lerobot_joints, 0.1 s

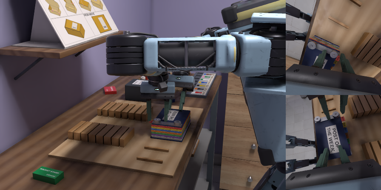R joints 88 50 -90 131 77 -52 -12, 337 -68 929, -1 58 -82, 100 1 0, 32. L joints 109 25 -103 117 85 -79 -164, 367 62 934, 0 0 -100, 97 22 0, 45. Torso joints 468. Base. Camera 73 1080 1357, 31 -90 -31, -95 -32 0
{"right_j1.pos": 88.0, "right_j2.pos": 49.9, "right_j3.pos": -89.6, "right_j4.pos": 130.6, "right_j5.pos": 76.8, "right_j6.pos": -52.3, "right_j7.pos": -12.1, "right_grip.pos": 29, "left_j1.pos": 109.2, "left_j2.pos": 24.5, "left_j3.pos": -102.7, "left_j4.pos": 117.4, "left_j5.pos": 85.0, "left_j6.pos": -78.7, "left_j7.pos": -163.7, "left_grip.pos": 41, "t1.pos": 467.9, "forward.pos": 0.0, "left.pos": 0.0, "turn_left.pos": 0.0}

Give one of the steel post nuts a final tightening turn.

{"right_j1.pos": 88.3, "right_j2.pos": 50.0, "right_j3.pos": -89.4, "right_j4.pos": 130.8, "right_j5.pos": 77.1, "right_j6.pos": -52.8, "right_j7.pos": -11.9, "right_grip.pos": 29, "left_j1.pos": 109.5, "left_j2.pos": 24.6, "left_j3.pos": -102.4, "left_j4.pos": 117.6, "left_j5.pos": 85.4, "left_j6.pos": -79.0, "left_j7.pos": -163.6, "left_grip.pos": 41, "t1.pos": 467.8, "forward.pos": 0.0, "left.pos": 0.0, "turn_left.pos": 0.0}
